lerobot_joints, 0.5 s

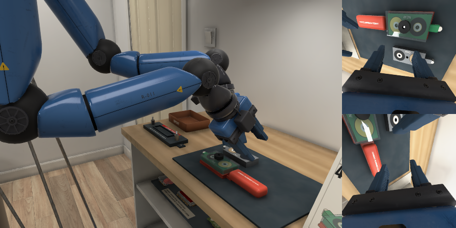R joints 0 -11 112 0 -62 78, 511 -220 107, 64 -1 -77, 75 20 63, 50. L joints -28 25 68 20 -80 23, 533 -112 75, 4 -40 -91, 7 91 -40, 64. Torso joints 810. Base. Camera 123 -668 364, 36 88 -30, 92 -38 -2
{"right_j1.pos": 0.4, "right_j2.pos": -10.8, "right_j3.pos": 112.3, "right_j4.pos": -0.3, "right_j5.pos": -61.6, "right_j6.pos": 78.2, "right_grip.pos": 53, "left_j1.pos": -28.2, "left_j2.pos": 24.6, "left_j3.pos": 68.4, "left_j4.pos": 20.0, "left_j5.pos": -79.7, "left_j6.pos": 23.2, "left_grip.pos": 68, "t1.pos": 810.5, "forward.pos": 0.0, "left.pos": 0.0, "turn_left.pos": 0.0}

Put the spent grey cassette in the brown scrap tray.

{"right_j1.pos": 0.5, "right_j2.pos": -10.8, "right_j3.pos": 112.3, "right_j4.pos": -0.3, "right_j5.pos": -61.6, "right_j6.pos": 78.2, "right_grip.pos": 53, "left_j1.pos": -25.0, "left_j2.pos": 24.3, "left_j3.pos": 66.2, "left_j4.pos": 26.7, "left_j5.pos": -75.1, "left_j6.pos": 59.1, "left_grip.pos": 68, "t1.pos": 810.5, "forward.pos": 0.0, "left.pos": 0.0, "turn_left.pos": 0.0}
